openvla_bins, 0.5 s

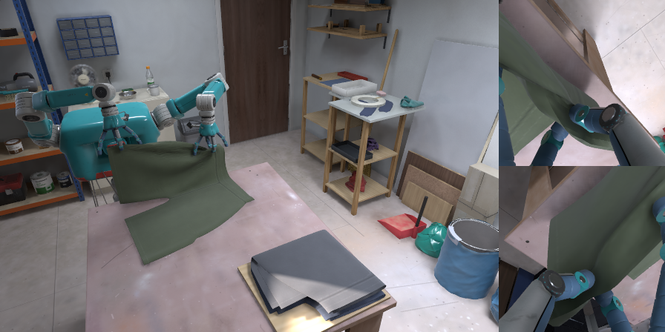R -499 -71 1299, 19 95 24, 47 13 -87, 1, tips 0 5 119, 75 0 121, 0 20 121, -75 0 122. L -169 -74 1477, 4 87 48, -50 -40 77, 0, tips 0 -5 119, 76 0 121, 0 -19 120, -76 0 121. Base. Camera 1659, -4 -87 -48

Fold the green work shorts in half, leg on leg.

154 137 83 115 132 122 0 128 128 128 128 128 128 128 128 128 128 128 128 145 133 96 127 127 129 0 128 128 128 128 128 128 128 128 128 128 128 128 128 128 128
